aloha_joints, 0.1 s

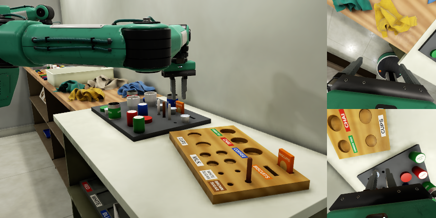R joints 85 74 -84 102 -91 91 -22, 539 -473 137, 1 0 -100, -77 64 -1, 25. L joints 105 58 -92 113 102 -97 56, 517 287 241, 0 0 -100, 0 -100 0, 110. Torso joints 584. Base. Camera -272 -1045 378, 75 60 -28, 62 -79 -2
[1.832, 1.016, -1.602, 1.977, 1.772, -1.690, 0.971, 1.00, 1.489, 1.293, -1.464, 1.788, -1.595, 1.596, -0.386, 0.23, 0.584, 0.000, 0.000, 0.000]

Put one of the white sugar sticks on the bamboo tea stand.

[1.832, 1.016, -1.602, 1.978, 1.773, -1.690, 0.971, 1.00, 1.477, 1.179, -1.457, 1.756, -1.609, 1.594, -0.305, 0.23, 0.584, 0.000, 0.000, 0.000]
